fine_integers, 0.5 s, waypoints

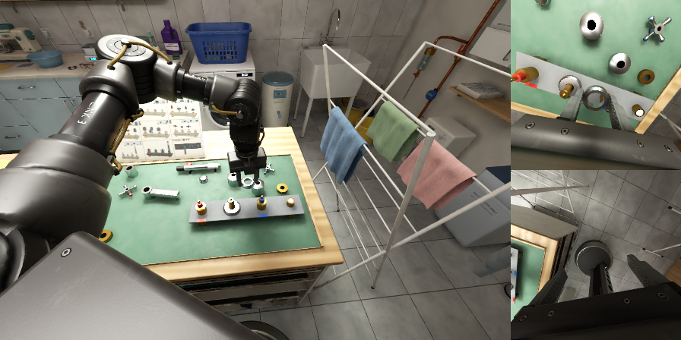R 340 -300 326, 0 0 -100, -42 -91 0, 110. L 508 239 148, 0 0 -100, 61 -79 0, 45. Base. Camera 123 34 653, 63 29 -72, 42 -91 0
34020,-29956,32571,30646,-6836,-66,11000,50755,23931,14842,-29723,-10102,59,4470,0,0,0

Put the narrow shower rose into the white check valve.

34019,-29938,32599,30655,-6836,-63,11000,53636,13503,13188,-29755,-10097,3,3470,-1,1,1
